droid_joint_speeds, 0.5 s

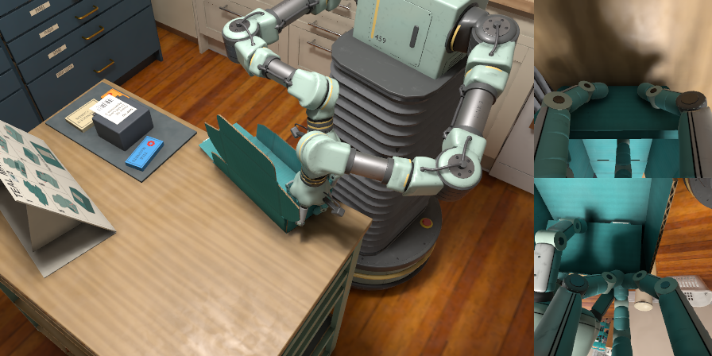R joints 83 10 -86 101 -134 90 98, 474 97 87, 17 31 -94, -83 55 3, 0, tips 0 -6 143, 1 5 142, -10 3 146. L joints 73 25 -75 87 -139 112 49, 539 98 35, -1 -10 -99, 90 43 -5, 49, tips 0 28 146, 25 -15 146, -36 -20 147. Torso joints 316. Base. Camera 1103 551 1031, -44 -46 -77, -71 70 -1

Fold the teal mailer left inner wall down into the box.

[0.00, 0.00, 0.00, -0.01, 0.00, 0.00, -0.01, 1.00, 0.000, 0.002, 0.002, 0.000, 0.009, 0.000, 0.000, 0.000, 0.000, 0.00, 0.00, 0.00, -0.01, 0.00, 0.00, -0.01, 0.68, 0.000, 0.000, 0.000, 0.000, 0.000, 0.000, 0.006, 0.003, 0.001, 0.000, 0.000, 0.000, 0.000]
